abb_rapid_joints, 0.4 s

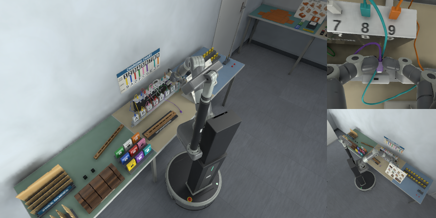R joints 15 42 1 98 49 21 -2, 758 -105 133, 52 13 -84, 37 -93 8, 5, tips 0 -17 158, 30 121 161, 0 11 161, -30 116 164. Torso joints 797. Base. Camera -527 623 1442, 58 -29 -76, -45 -89 0
MoveAbsJ [15.4,42.3,1.3,97.8,48.6,20.6,-1.7], vmax, fine, tool0;
g_MoveTo 5.0;
Set_thumb [0.0,-17.2,158.2];
Set_index [30.3,120.5,160.7];
Set_middle [0.0,11.2,161.2];
Set_ring [-30.3,116.0,164.4];
Set_torso [797.2];
Set_base [0.0,0.0,0.0];

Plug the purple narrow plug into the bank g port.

MoveAbsJ [17.1,44.3,3.4,97.8,50.3,18.3,-3.5], vmax, fine, tool0;
g_MoveTo 0.0;
Set_thumb [0.0,-7.7,152.6];
Set_index [30.3,122.5,158.8];
Set_middle [0.0,-5.3,150.5];
Set_ring [-30.3,120.7,160.0];
